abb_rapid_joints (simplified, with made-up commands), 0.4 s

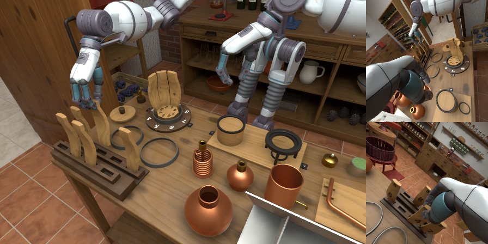R joints 56 17 -39 73 41 -63 -3, 863 -49 234, 8 3 -100, 84 53 8, 9, tips 22 43 153, 29 72 154, 6 73 154. L joints 38 68 -45 136 49 -63 33, 475 210 284, 0 0 -100, -87 50 0, 25, tips 21 -36 153, 30 -81 155, 6 -80 155. Torso joints 569. Base. Camera 996 644 654, -44 -63 -64, -79 61 -6
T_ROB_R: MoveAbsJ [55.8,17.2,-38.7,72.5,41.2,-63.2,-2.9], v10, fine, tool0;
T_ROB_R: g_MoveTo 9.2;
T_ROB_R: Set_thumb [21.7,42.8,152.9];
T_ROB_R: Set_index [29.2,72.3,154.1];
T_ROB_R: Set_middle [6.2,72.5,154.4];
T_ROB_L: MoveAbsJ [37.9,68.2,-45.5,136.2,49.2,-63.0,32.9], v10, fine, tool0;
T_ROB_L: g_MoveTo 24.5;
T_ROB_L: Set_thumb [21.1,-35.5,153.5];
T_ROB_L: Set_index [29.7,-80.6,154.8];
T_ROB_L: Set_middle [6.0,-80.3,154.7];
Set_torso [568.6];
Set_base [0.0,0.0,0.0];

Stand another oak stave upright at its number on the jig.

T_ROB_R: MoveAbsJ [56.3,21.9,-39.4,73.0,67.7,-71.3,-39.6], v200, fine, tool0;
T_ROB_R: g_MoveTo 0.0;
T_ROB_R: Set_thumb [22.7,58.1,147.6];
T_ROB_R: Set_index [29.0,61.6,150.4];
T_ROB_R: Set_middle [6.6,65.9,151.7];
T_ROB_L: g_MoveTo 24.7;
T_ROB_L: Set_thumb [20.9,-34.9,153.3];
T_ROB_L: Set_index [29.7,-80.8,154.9];
T_ROB_L: Set_middle [6.0,-80.4,155.0];
Set_base [0.1,0.1,0.0];
